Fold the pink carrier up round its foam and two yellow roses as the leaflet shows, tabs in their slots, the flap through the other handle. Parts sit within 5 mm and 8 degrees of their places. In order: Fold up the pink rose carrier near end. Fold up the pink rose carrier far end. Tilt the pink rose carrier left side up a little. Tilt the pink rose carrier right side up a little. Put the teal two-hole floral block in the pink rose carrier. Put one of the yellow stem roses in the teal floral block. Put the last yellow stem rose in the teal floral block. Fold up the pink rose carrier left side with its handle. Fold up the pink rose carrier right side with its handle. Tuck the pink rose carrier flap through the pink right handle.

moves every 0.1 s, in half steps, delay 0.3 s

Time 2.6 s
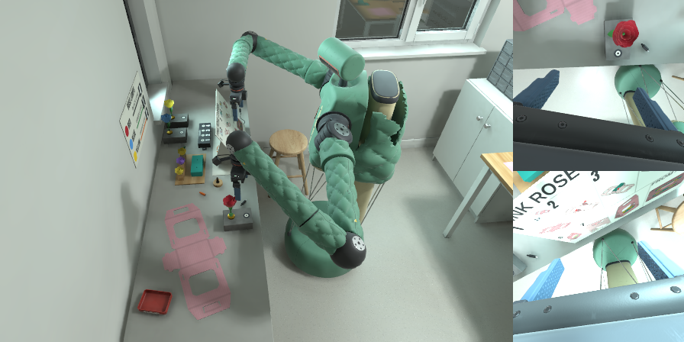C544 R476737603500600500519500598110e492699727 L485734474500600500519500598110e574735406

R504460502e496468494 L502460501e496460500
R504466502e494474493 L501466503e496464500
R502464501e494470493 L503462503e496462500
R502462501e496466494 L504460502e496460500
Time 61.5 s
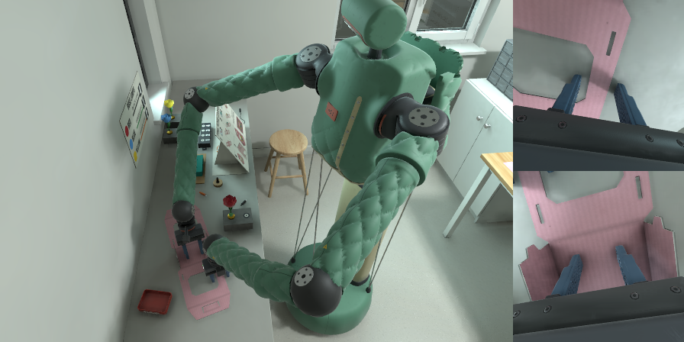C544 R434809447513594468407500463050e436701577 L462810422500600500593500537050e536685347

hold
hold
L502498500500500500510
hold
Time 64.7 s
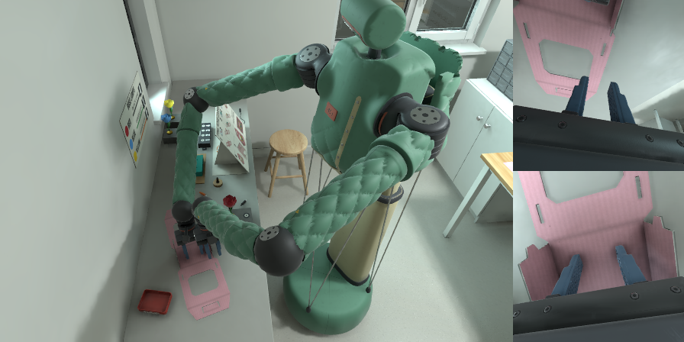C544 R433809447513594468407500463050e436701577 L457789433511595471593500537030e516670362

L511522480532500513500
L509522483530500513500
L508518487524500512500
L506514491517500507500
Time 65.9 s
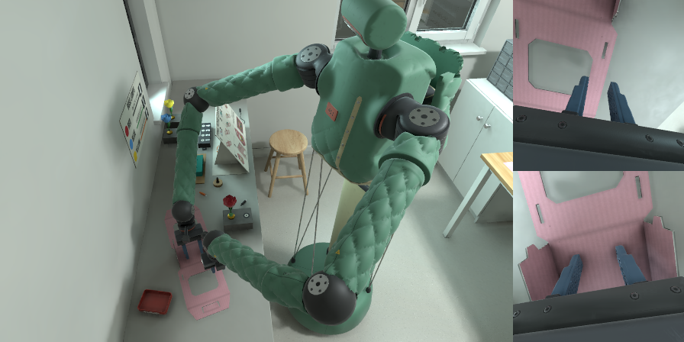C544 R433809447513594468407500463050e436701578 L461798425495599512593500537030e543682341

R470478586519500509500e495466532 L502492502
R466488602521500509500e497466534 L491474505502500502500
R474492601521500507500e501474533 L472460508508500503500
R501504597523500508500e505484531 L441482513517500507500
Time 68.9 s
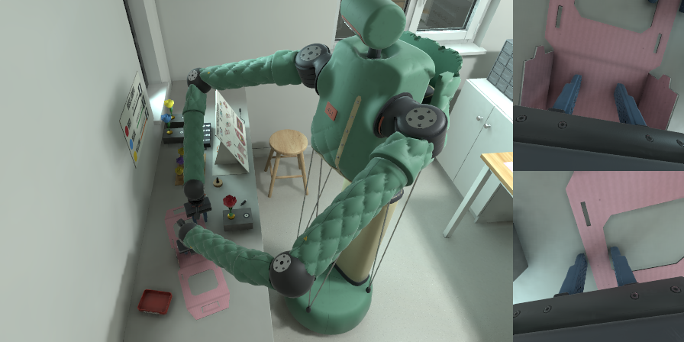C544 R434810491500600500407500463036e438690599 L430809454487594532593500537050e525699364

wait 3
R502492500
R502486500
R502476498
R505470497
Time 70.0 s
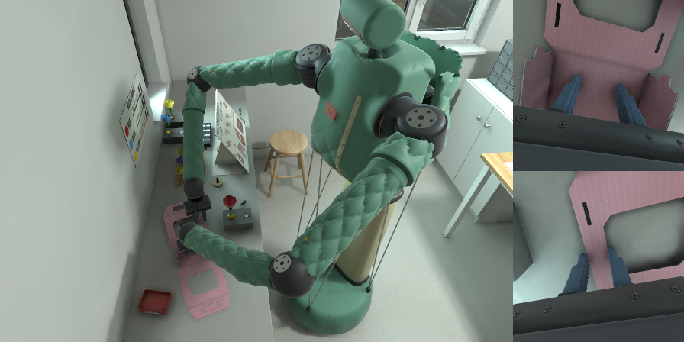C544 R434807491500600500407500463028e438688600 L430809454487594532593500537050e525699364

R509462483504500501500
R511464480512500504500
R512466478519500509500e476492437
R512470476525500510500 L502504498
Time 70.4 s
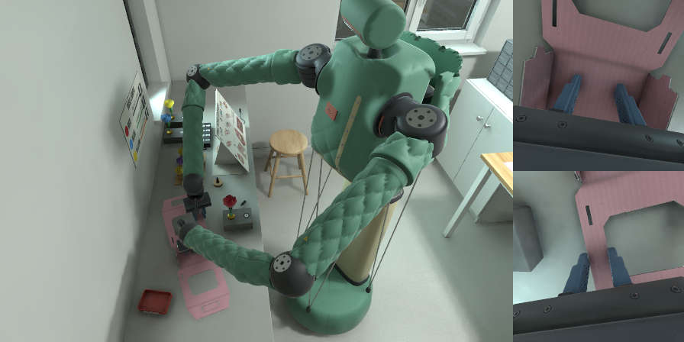C544 R435799489500600500407500463028e438686601 L430809454487594532593500537050e525699364

R512472474527500510500
R512476476525500510500
R509482479521498509500
R509486483515498506500
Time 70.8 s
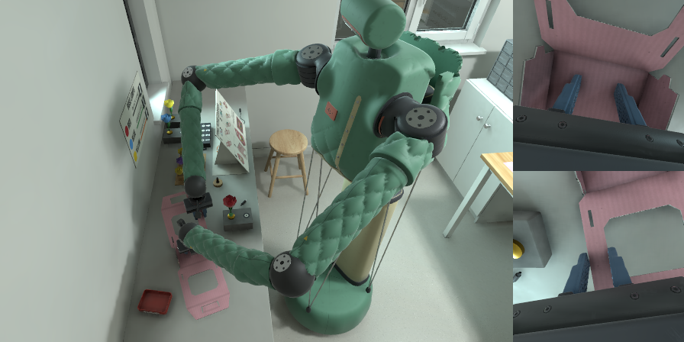C544 R437792485495599514407500463028e433684591 L430809454487594532593500537050e525699364

R508490489510500504500
R505494495
hold
hold
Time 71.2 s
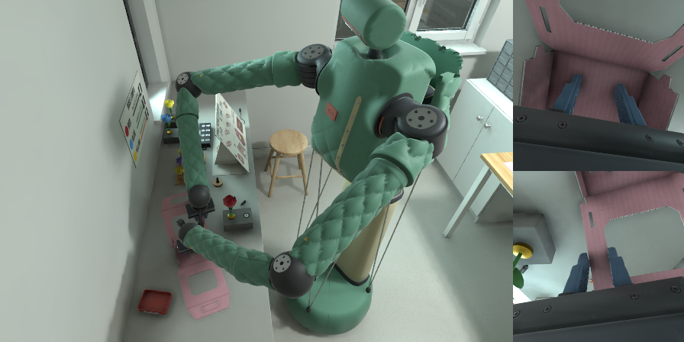C544 R439789480488595530407500463028e430683577 L430809454487594532593500537050e525699365

R501502504494500497500 L504504499
R498508512485500494500
R495514519475500490500
R494520523470500487500
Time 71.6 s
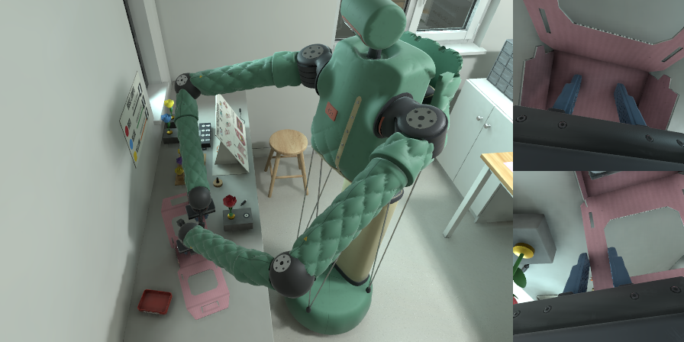C544 R439788480488594531407500463028e430684576 L430809454487594532593500537050e525699365

R494524523468500487500
R495522521468500487500
R495520517469500489500e522502554
R496518514475500492500e518502541
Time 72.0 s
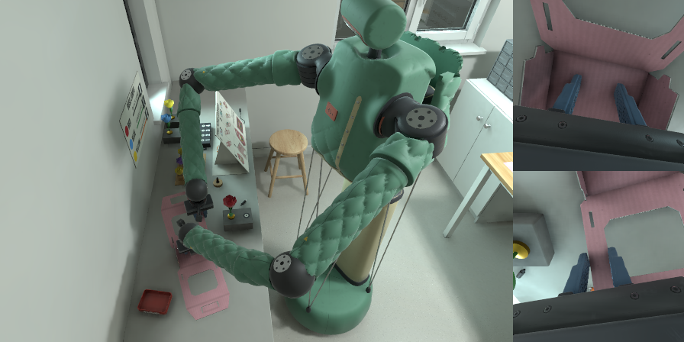C544 R437791484495599515407500463028e433684590 L430809454487594532593500537050e525699364

R496514510483502493500
R499510506490502496500
R499502504496500499500
hold
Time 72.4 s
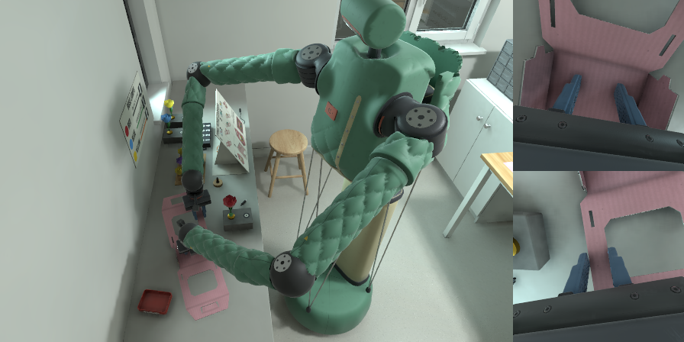C544 R436797487503600492407500462028e439684604 L430809453487594532593500537050e525699364

hold
R502496500
R502498500500502500521 L506500499
L510478487498500500500
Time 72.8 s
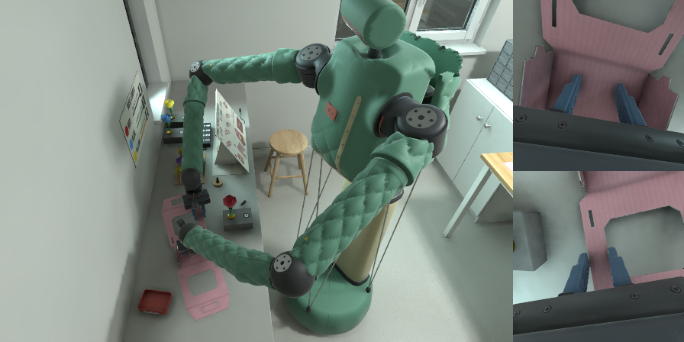C544 R435798488505599487407500462028e440685607 L430809453487594532593500537050e525699364

L517456470494500497500
L526458437486500496500e502456474
R505492497 L540478411481502493500
R498474488498500500500 L548488400477502490500
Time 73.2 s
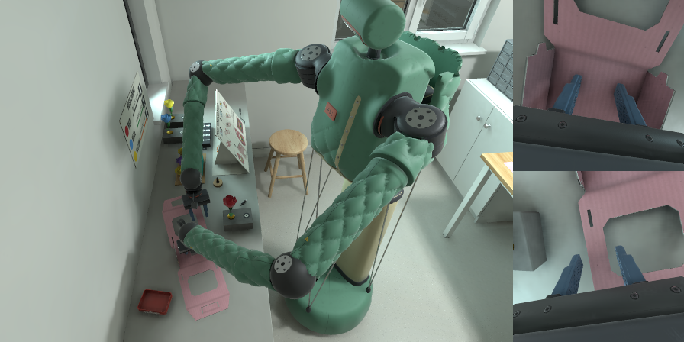C544 R435799489506599487407500463049e440685608 L431806452487594531593500538050e526698363

R486460473492500497500 L556494406477500490500e517472472
R466482446483500493500 L572504428479500491500e516476476
R456514420477500490500 L589514451481502491500e518484478
R468528408479500493500 L592522470483502491500e514498486
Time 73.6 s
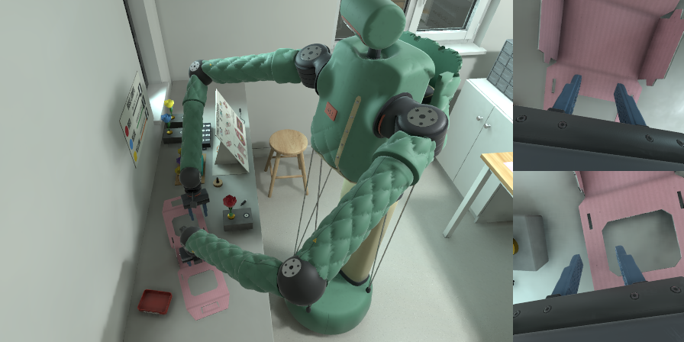C544 R434795487506599485407500463049e440684608 L439802433493598517593501537050e529688354

R487526401483502495500 L581524476485500494500e512500490
R514526399490502496500 L551526486490500496500
R533524404496500499500 L519526495496500497500
R538526413e490538411 L508516499
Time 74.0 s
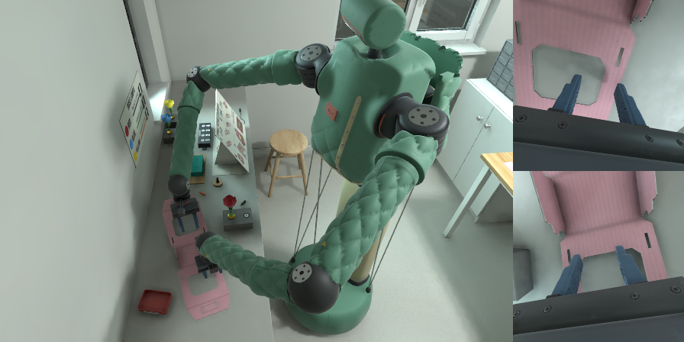C544 R426798469512595471407500463049e438688600 L457806423498600503593500536050e535683347

R531530432e494534422
R518532460e499530443
R510532487
R504518501
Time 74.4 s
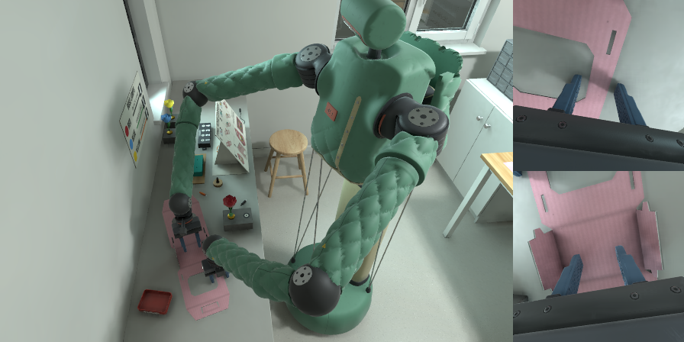C544 R432804449513594468407500463049e435696583 L461810421500600500593500536050e536684347

R504504501
hold
hold
hold
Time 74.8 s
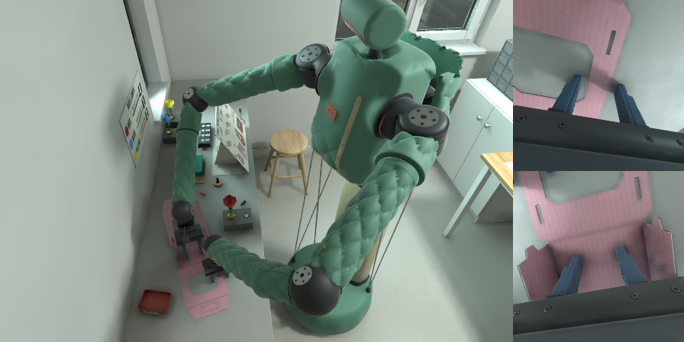C544 R433809446513594468407500464049e435700577 L462810421500600500593500536050e536684347

hold
L500500498
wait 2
L502500500500500500460
L502500500500500500460
L502500500500500500460
L502500500500500500460
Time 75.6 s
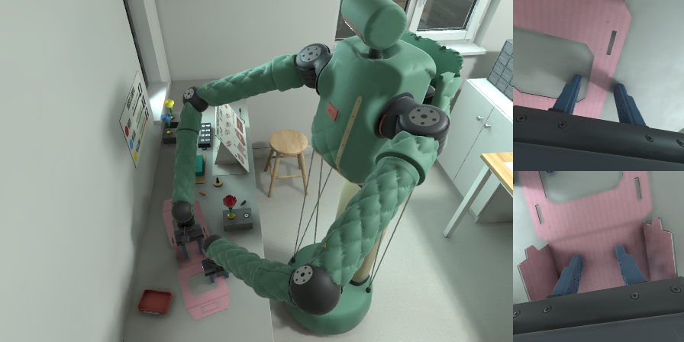C544 R433809446513594468407500464049e435700577 L461810421500600500593500536049e536684347

L502502500500500500490
L502502500500500500490
L502502500500500500490
hold
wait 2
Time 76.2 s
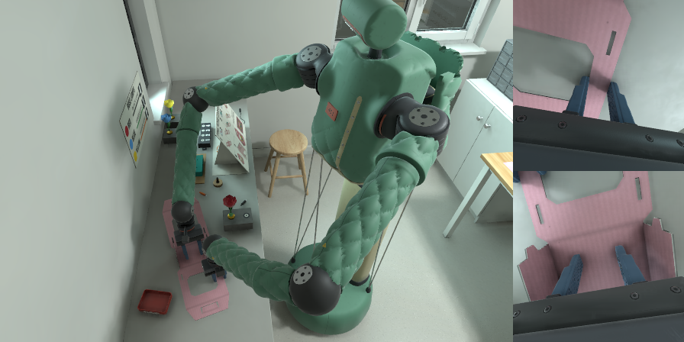C544 R433809446513594468407500464049e435700577 L461810421500600500593500536029e536684347

hold
L504496501
L504488501
L504478503
L501470504502500500500
L501464506
L501460508
L498462512
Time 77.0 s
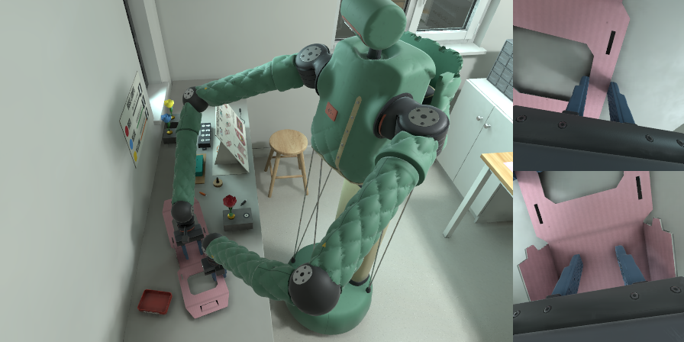C544 R433809446513594468407500463049e435700577 L461808421500600499593500536029e536683347

L498464514e487484506
L495464517496500499500
L495464521490500496500
L492466523481500493500
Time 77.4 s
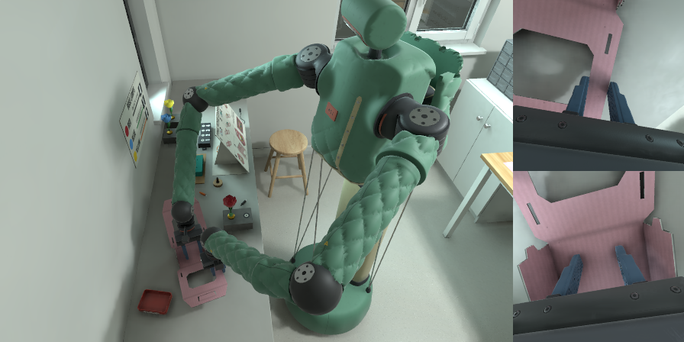C544 R433809446513594468407500463049e435700577 L461801423500600500593500536029e536680345

L492470525475500490500
L492474525473500490500
L492478523475500490500
L493482521483502493500
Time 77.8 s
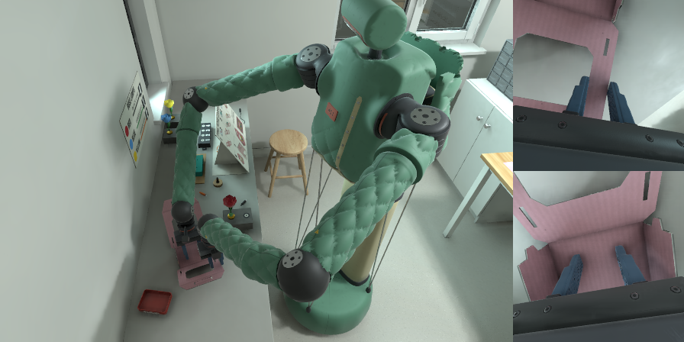C544 R433809446513594468407500463049e435700577 L459793427504599488593500537029e528674350

L495488517486502496500
L498494510492500497500
L499498506496500499500
L500498502498500500500
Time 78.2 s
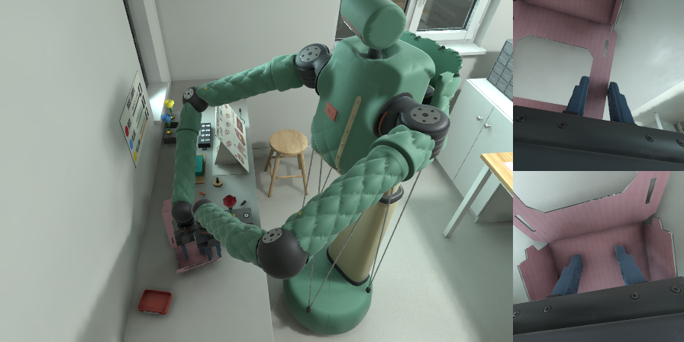C544 R433809446513594468407500463049e435700576 L457789432511595472593500537029e517670361

L502500500502500500500
L505506493510500504500e510508489
L506510487515500506500
L509516481525500510500
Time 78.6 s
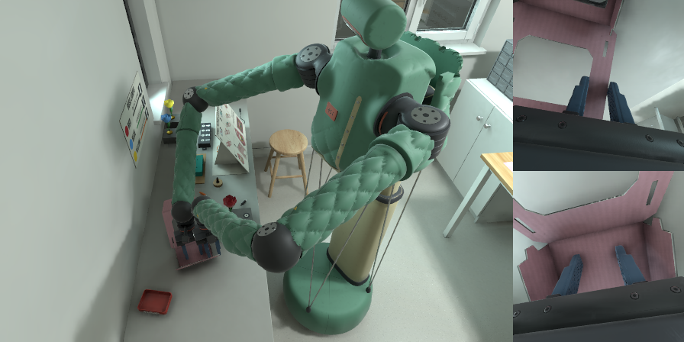C544 R433809446513594468407500463049e435700576 L457788433513594468593500537029e514669365

L512522476532500513500
L512526474534500514500
L511524480534500514500
L509524483530498513500
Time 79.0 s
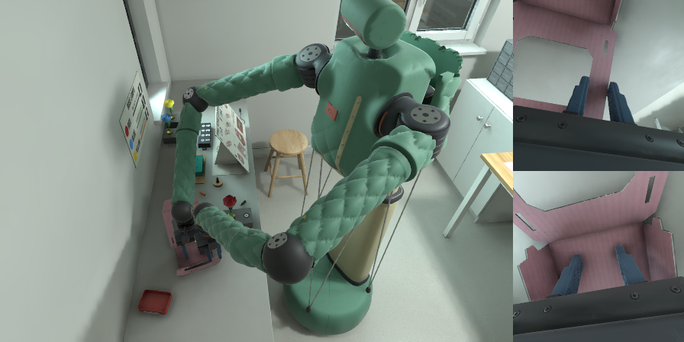C544 R433809446513594468407500463049e435700576 L458791430507598482593500536029e520670358

L506520485524498512500
L506516491519500509500e533524481
L505508495512500504500e515514492
L503502496
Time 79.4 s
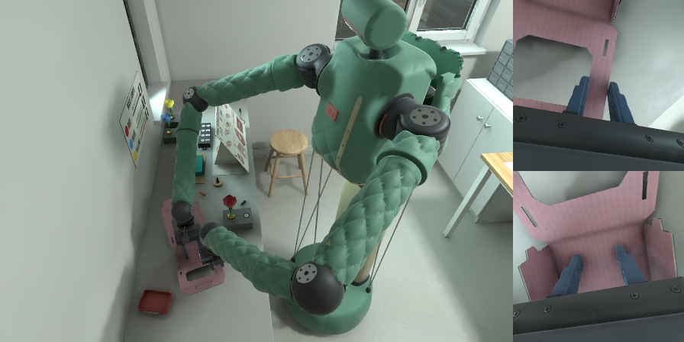C544 R433809446513594468407500463049e435700577 L460797425498600506593500536029e536678345

L502500498
hold
hold
R506504501500500500522 L502498498500498500531
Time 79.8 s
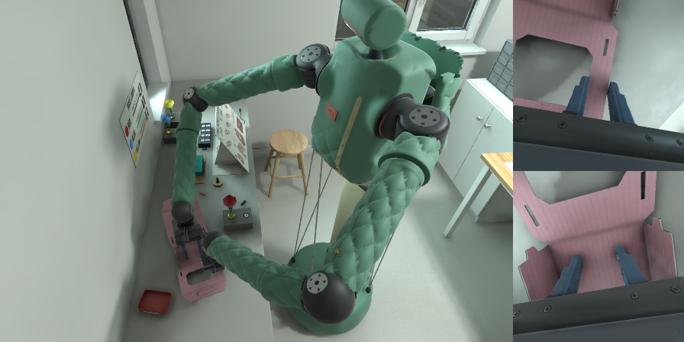C544 R433809446513594468407500464049e435700577 L460799424495599513593500536029e542681341

hold
hold
hold
hold
hold
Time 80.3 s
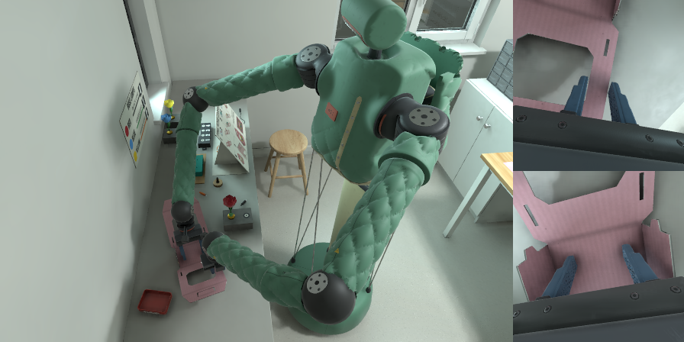C544 R433809446513594468407500464071e435700577 L460799424495599513593500536043e542681341

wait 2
R506486501
R506452501
R502416498 L506480501
R504396499e487456508 L508446501504496501500
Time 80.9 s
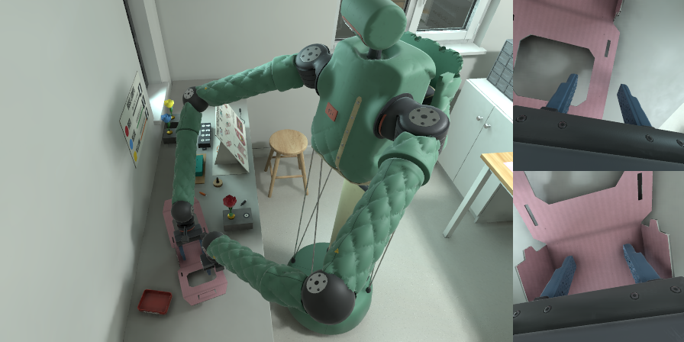C544 R433809446512594467407500464071e435700577 L460799424495599513593500537060e542681341

R503392507502500500500e486450512 L510434502510488502500
R501396518e491454521 L516446501518478503500
R499418544504502501500e498462538 L520464503522472503500
R494452574506506501500e507468556 L518474503524472502500
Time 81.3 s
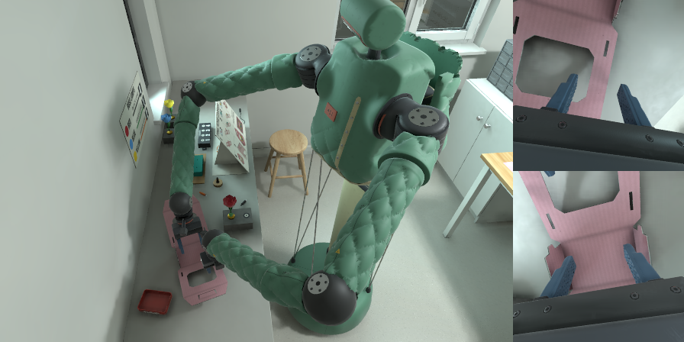C544 R433794446512594468407500464071e434693581 L461794424495599514593499538060e543678339

R491478598508506501500 L518478503524472502500
R489492608508506501500 L518478503524470504500
R491498610508506501500 L518480503524470504500
R491498606508506501500 L518480503524472502500
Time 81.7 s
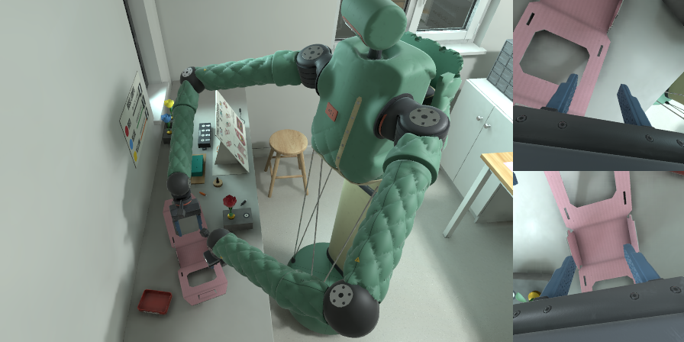C544 R432777456511595470406500466071e434683592 L464785425489596527584494554060e554678332

R491498606510508502500e524474563 L518482501526472502500
R491500606510508502500 L516484499526470504500
R492498602508506501500 L514488498524472504500e542522490
R491500608508506501500 L514490500524472504500
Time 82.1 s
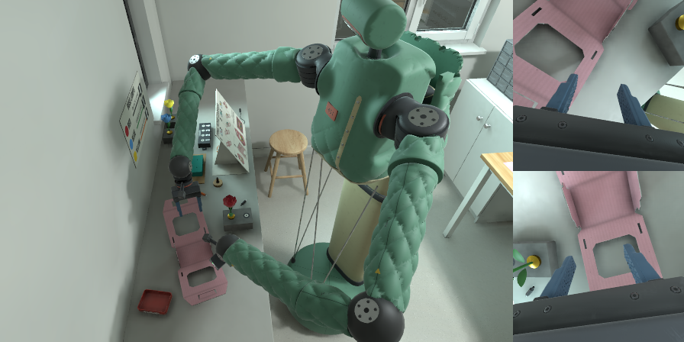C544 R430776480509596475405501470071e440678611 L467780425480589540570484570060e566682327

R489498610510508502500 L512492500524470504500
R491498606510508502500 L510496500524470502500
R491498606508506501500 L511500498524472502500
R489498606508506501500 L509502495524472504500
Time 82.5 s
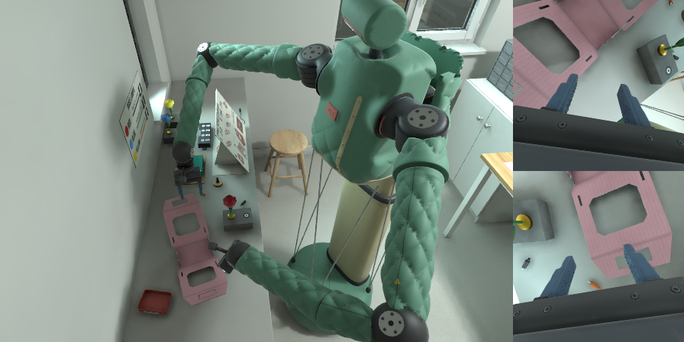C544 R427776503506598480403501476071e449672628 L470778425468580550554472579060e578686323

R489498606510508504500 L507504495524470504500
R491498606510508504500 L505506495524470504500
R491496608508506501500 L505510495524470504500
R491496606508506501500 L505514495524472504500
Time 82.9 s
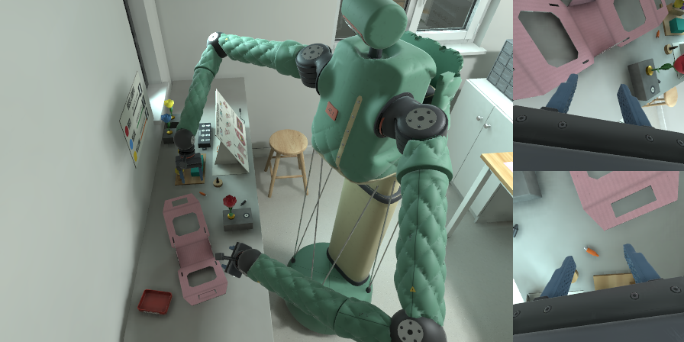C544 R425776527504599486402502481071e460666643 L471778425455570555536458583060e590693322

R492498604510508502500 L505516493524472504500
R491498608510508502500 L503518492524470504500
R491502606508506503500 L503518492524470504500e553576535
R492510604508506503500 L503520492524470504500e549572538
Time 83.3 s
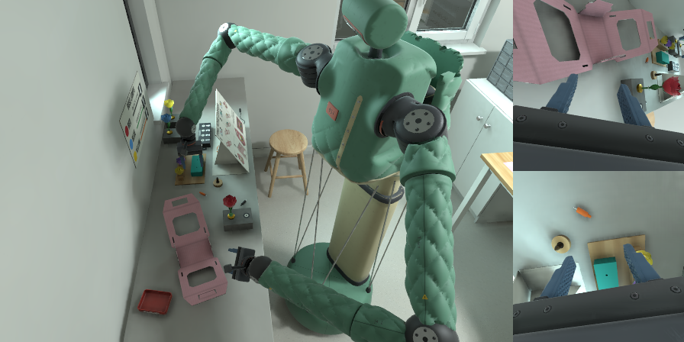C544 R423776551502600492401501486071e472661655 L472780424442559555519444580060e601704324

R494534578506506501500 L502518490524470504500e548572542
R496570540 L502518490524470504500e551578551
R500584512502500500500 L502520490522470503500e553582559
R502574500 L502520490522470503500e554582567
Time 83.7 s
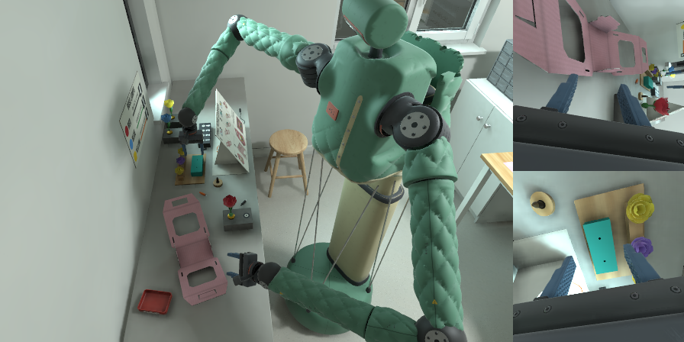C544 R420778575500600498400500492071e482655663 L472785422429549550502430571060e614720331

R502548498 L502518488522470503500e556584578
R504518501 L504516490522472503500e557588588
L507514493517476505500e546574582
L507506495510488504500e521542548
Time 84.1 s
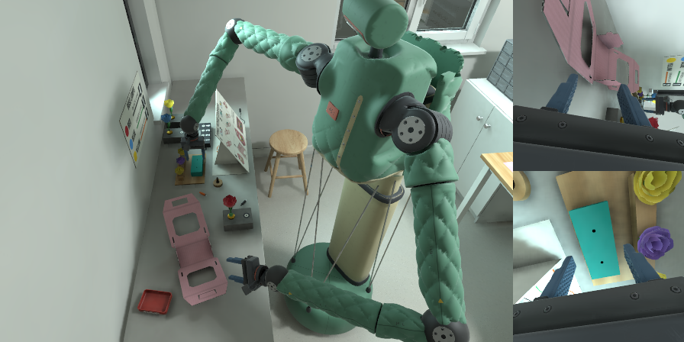C544 R420795580501600499400501493071e478660659 L472790420418540541489418557060e627737343

hold
L498498498
hold
hold
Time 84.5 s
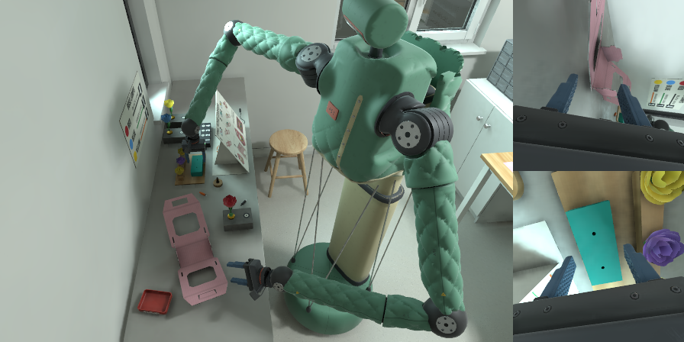C544 R420797580500600500400500493071e477661659 L473793418411533532483412544060e638750358

hold
R504494503 L506496503
L504496503
hold
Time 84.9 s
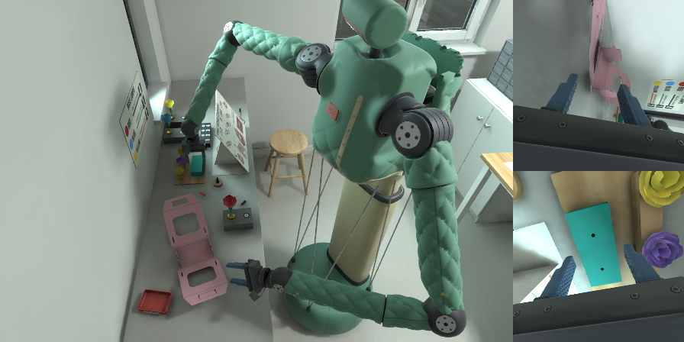C544 R419797580500600500400500493071e477661658 L472793418411533532483412544060e638751358

L502496500
hold
R502498498
R504510499
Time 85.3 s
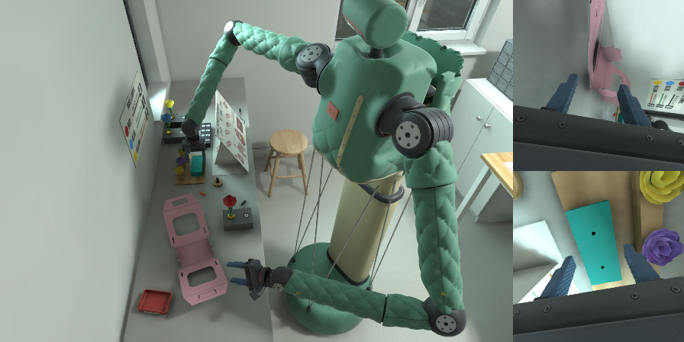C544 R420797580500600500400500493071e477661659 L472793418411533532483412544060e638751358

R504526499502500500500e477514480
R502534498e472516475
R500534500
R502522500
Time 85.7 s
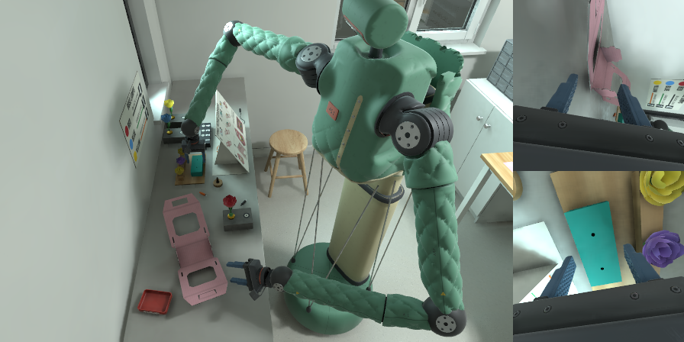C544 R420798580500600500400500493071e476661658 L472793418411533532483412544060e638751358

R504506501
hold
hold
R502496500500500500481
